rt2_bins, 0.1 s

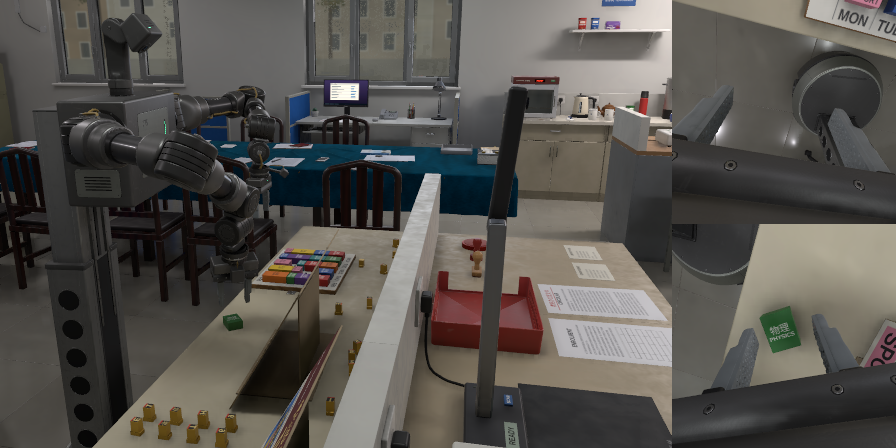R 393 -223 71, -10 20 -98, 90 44 0, 54. L 340 368 144, 1 0 -100, -12 -99 0, 95. Base. Camera 782 -1626 678, -9 96 -28, 100 9 0

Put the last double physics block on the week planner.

0 128 126 127 128 128 132 129 128 128 128 128 128 128 35 128 128 128
